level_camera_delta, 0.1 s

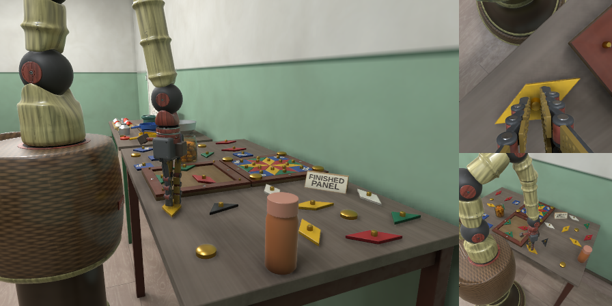R -166 336 872, 0 100 0, 29 0 96, 12. Base. Camera 371, 0 23 97, 100 0 0

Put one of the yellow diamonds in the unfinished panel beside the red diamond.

R501476507500501500488
